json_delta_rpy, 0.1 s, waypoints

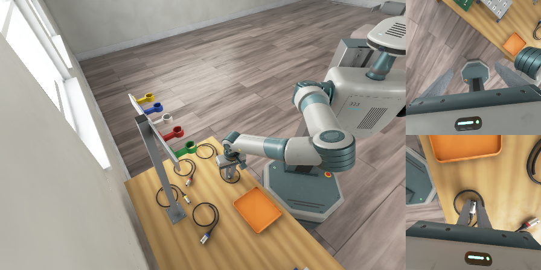R 379 -551 13, 0 -1 -100, 49 -87 1, 18. L 521 -39 475, 0 0 -100, 0 -100 0, 128. Camera 903 -535 854, -67 -17 -72, -20 98 -5

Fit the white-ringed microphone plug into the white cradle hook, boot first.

{"right": {"position": {"x": 1.0, "y": -0.7, "z": 35.1}, "rotation": {"roll": 0.1, "pitch": -0.4, "yaw": -0.4}, "grip": 0.00}, "left": {"position": {"x": 0.4, "y": 0.2, "z": 0.0}, "rotation": {"roll": 0.0, "pitch": -0.1, "yaw": 0.0}}}
